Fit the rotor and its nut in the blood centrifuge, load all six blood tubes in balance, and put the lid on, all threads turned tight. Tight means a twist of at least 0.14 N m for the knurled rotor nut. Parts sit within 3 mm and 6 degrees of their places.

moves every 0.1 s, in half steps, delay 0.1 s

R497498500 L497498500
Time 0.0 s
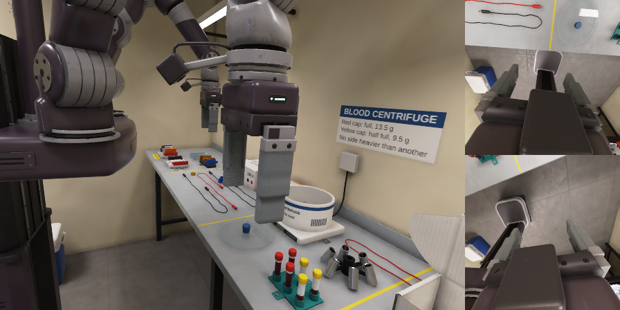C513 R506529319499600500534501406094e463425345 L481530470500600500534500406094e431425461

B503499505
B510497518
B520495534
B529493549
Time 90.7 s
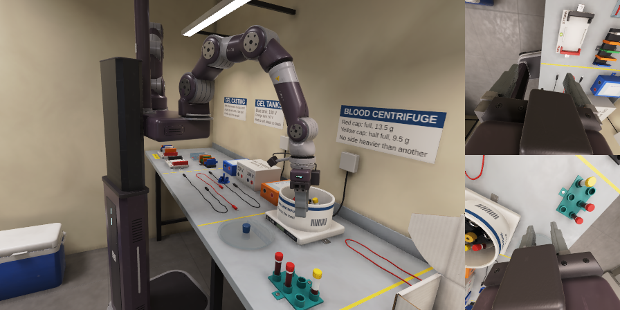C513 R551577409508600495458499409033e516464440 L389544625500600500593500536094e396428589

R457504395500528497500
R461516403500526497500
R466532416500522500500
R480550450499512502500
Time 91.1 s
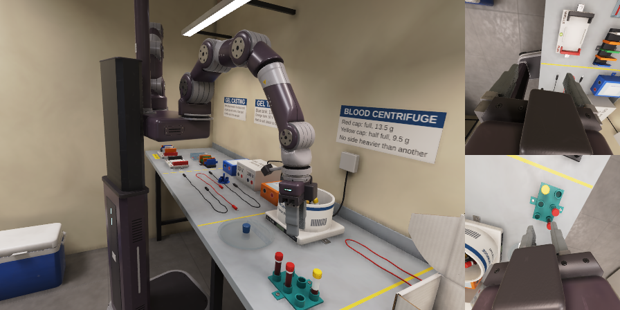C513 R542579387509599495440501420033e509471428 L389544625500600500593500536094e396428589

R490560480497506500500
R497540498
hold
hold
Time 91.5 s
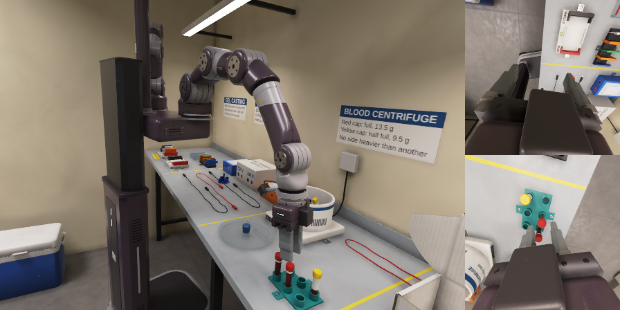C513 R539590380508600494436500424033e508482423 L389544625500600500593500536094e396428589

hold
hold
hold
R502520501
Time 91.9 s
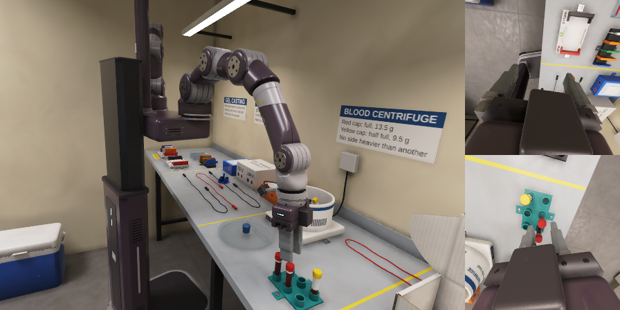C513 R539590380508599493436500424033e508482423 L389544625500600500593500536094e396428589

R502540501501498498500
R502546501
R502538501
R500524503
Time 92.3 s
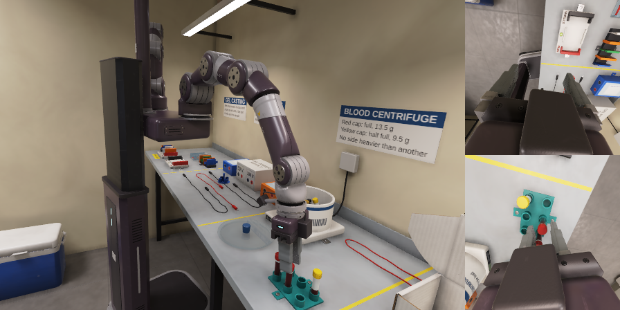C513 R540598380508600494436501423033e509488422 L389544625500600500593500536094e396428589

hold
hold
R499496502500500500482
hold
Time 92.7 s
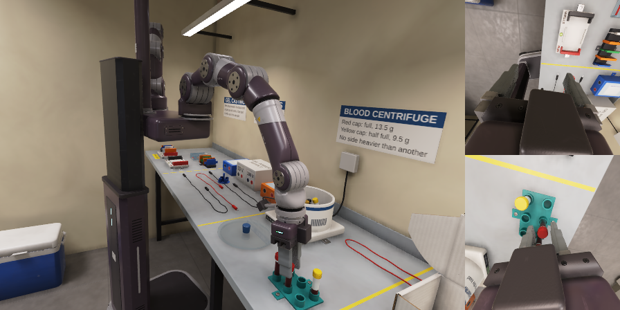C513 R540600380508599494436501423031e509491422 L389544625500600500593500536094e396428589

hold
hold
R499498502498500499495
hold
hold
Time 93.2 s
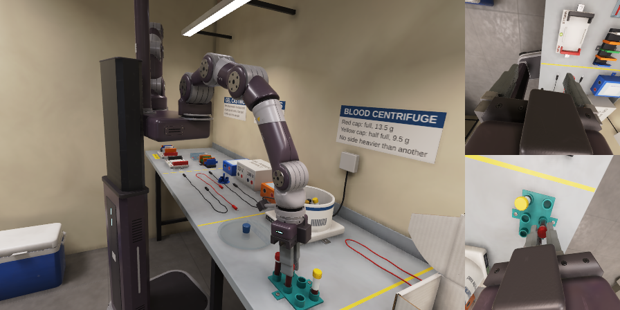C513 R540600380509599494436501423019e509491422 L389544625500600500593500536094e396428589

hold
R499466502
R500432500
R500406500
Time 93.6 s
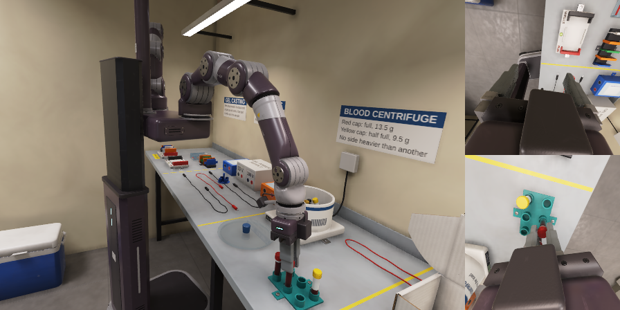C513 R540595380509599493436501423019e509489422 L389544625500600500593500536094e396428589

R499396504502500501500
R503390512
R508396526504500501500
R519414552508498496500
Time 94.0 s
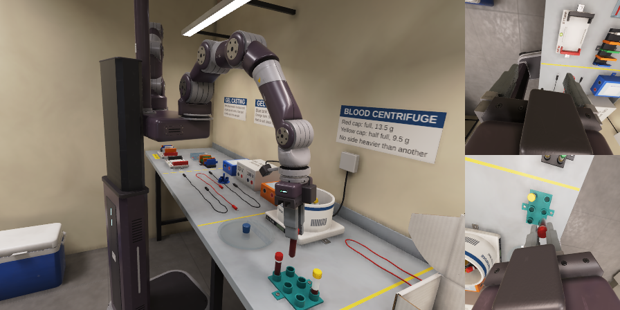C513 R540574382509599494436501423019e507471426 L389544625500600500593500536094e396428589

R526436578510496493500
R532464597513496492500
R536484605516496492500
R538494609516496492500
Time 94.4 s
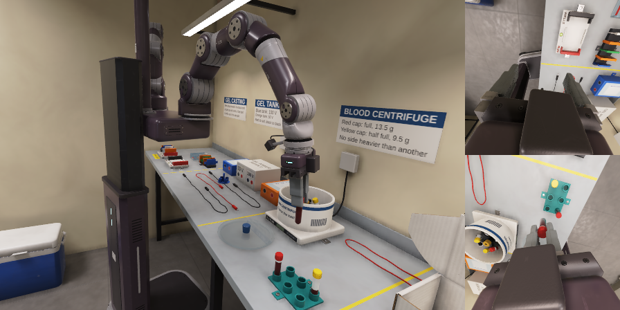C513 R546563399514599501438510422019e507457434 L389544625500600500593500536094e396428589

R536496608514496491500
R536498608514496491500
R536498608514496491500
R536498608514496491500
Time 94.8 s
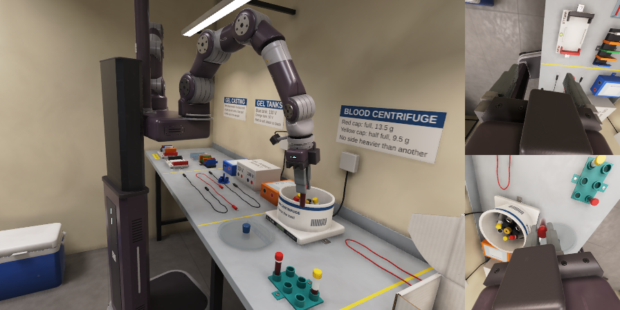C513 R554562419519598510441520422019e511453443 L389544625500600500593500536094e396428589

R538496606514496488500
R536498608516496489500
R535498607514496491500
R536506602513496490500
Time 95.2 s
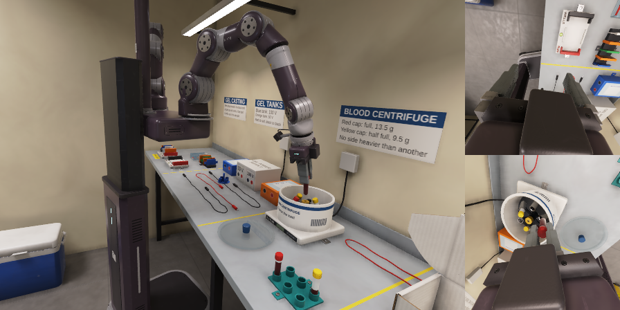C513 R563562445526594522446533423019e514452452 L389544625500600500593500536094e396428589

R533518595512496491500
R531536579510498493500
R526554562
R522562544
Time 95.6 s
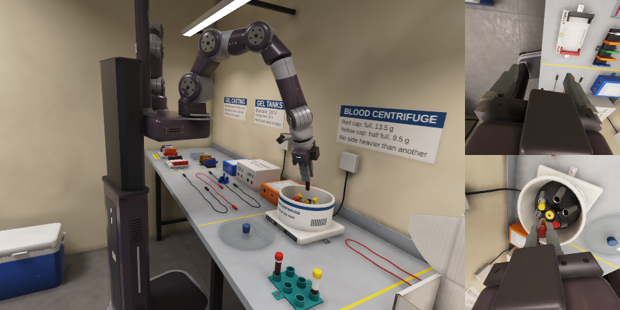C513 R571568463531591529449541424019e519456461 L389545625500600500593500536094e396428589

R515556529
R506534515
hold
hold
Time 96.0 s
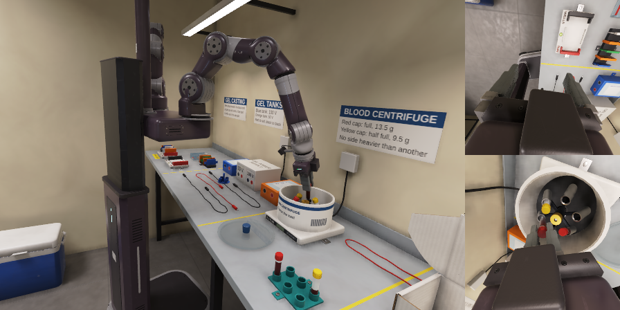C513 R574578469531590529449542425019e524465463 L389544625500600500593500536094e396428589

hold
hold
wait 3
R500500500
hold
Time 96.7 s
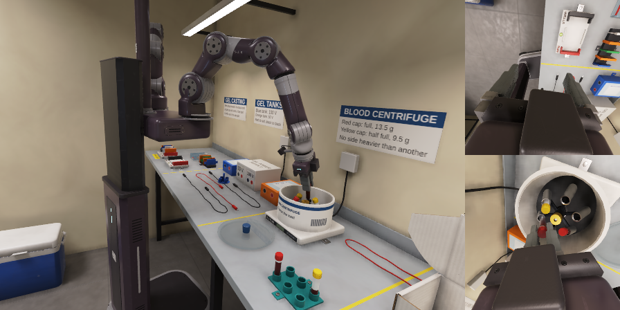C513 R574578469531590529449542425019e524465463 L389544625500600500593500536094e396428589

hold
hold
R505510506502500497500
R511524516
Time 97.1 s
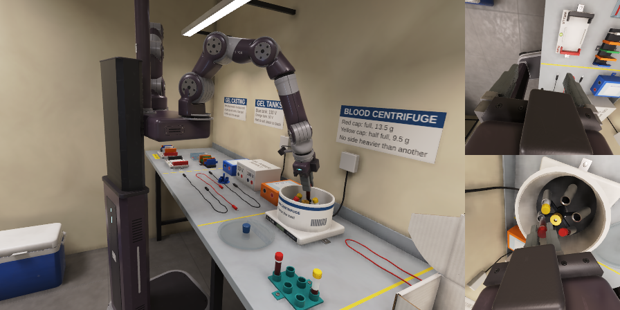C513 R574578469532590529449542425019e524466463 L389544625500600500593500536094e396428589

R510538520
R512542521
R513544520
R510542517
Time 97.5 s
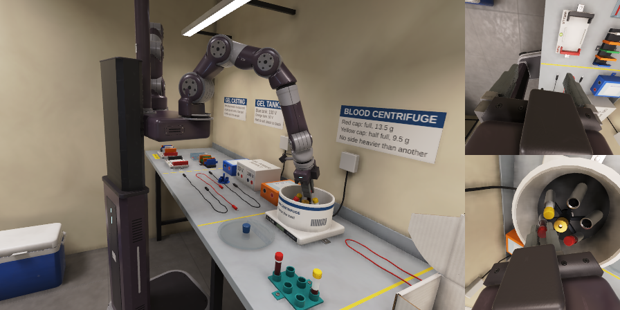C513 R577587473532590530450543425019e527473465 L389544625500600500593500536094e396428589

R504526511
hold
R499504502501500498500
hold
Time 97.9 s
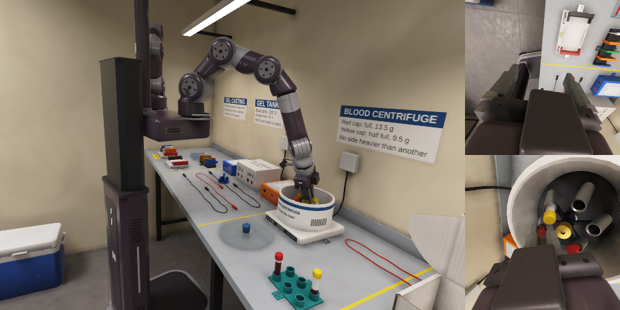C513 R578591474533589530450544425019e528479466 L389545625500600500593500536094e396428589

hold
R500502503499500502510
R500502503500500500506
R499502502
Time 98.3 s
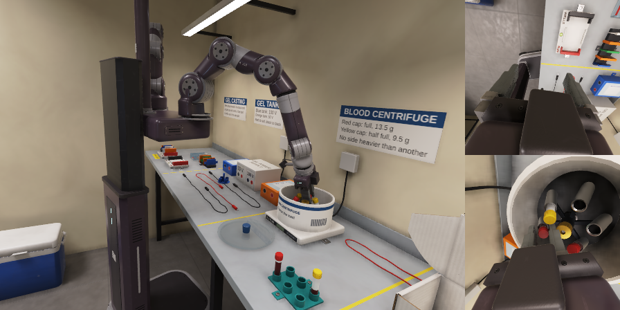C513 R579591475533589530450544425029e528479466 L389545625500600500593500536094e396428589

hold
R497492498
R491470488
R487446475
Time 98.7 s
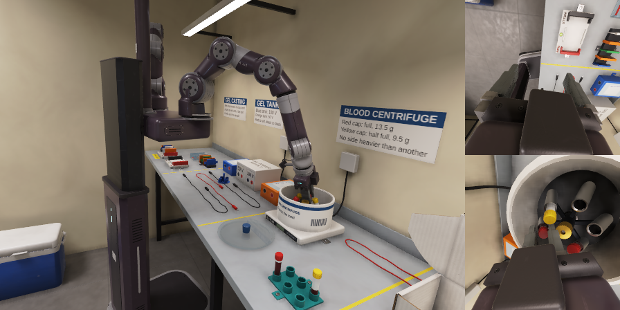C513 R578591475533589531450544425025e528479466 L389544625500600500593500536094e396428589

R481434453498502503500
R475438433495504506509
R474458412494508508500
R476480399493510510500
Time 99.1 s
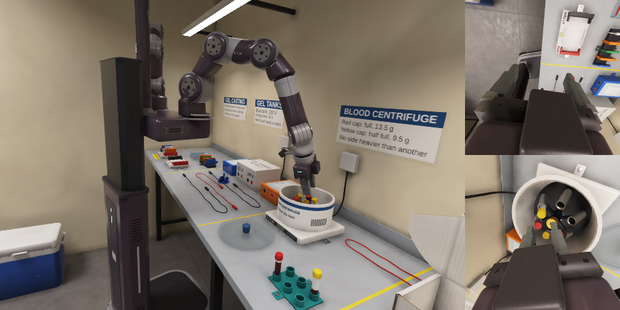C513 R574578463532591528448541425034e524467462 L389545625500600500593500536094e396428589

R477494395490510513500
R478500393490512513500
R480500394489512512500
R478500393489512512500
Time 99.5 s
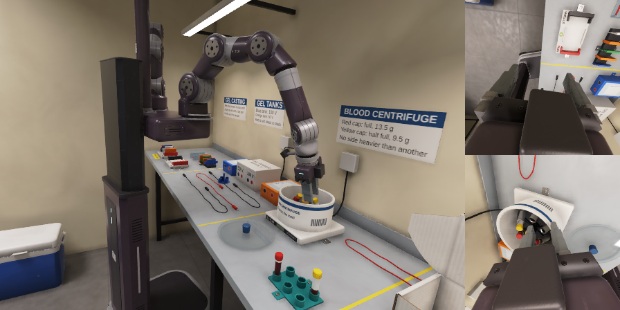C513 R569577443527594521440533428034e522464451 L389544625500600500593500536094e396428589

R478500393487512510500
R476500392487512510500
R476500392487512510500
R478500393487512510500
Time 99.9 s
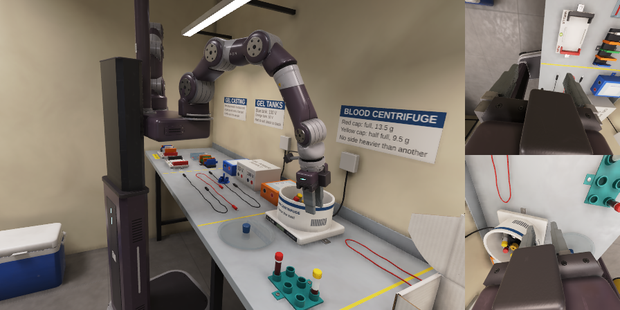C513 R564577420520597512431523431034e520467441 L389544625500600500593500536094e396428589

R480500394487512510500
R478500393487512510500
R478500393486512509500
R478506396486512509500
